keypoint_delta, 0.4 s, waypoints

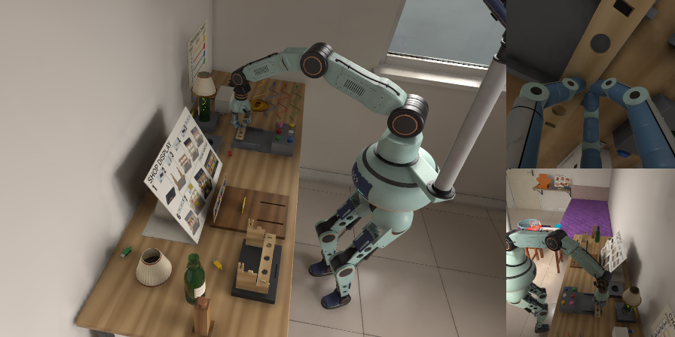R 13 923 1347, 0 100 0, -99 0 12, 3, tips 0 -14 146, 5 5 145, -6 5 145. Base. Camera 971, 6 66 75, 100 -9 0

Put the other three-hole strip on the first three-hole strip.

R512439466476501512486498512t500515492i484489488m515491490 B500500500
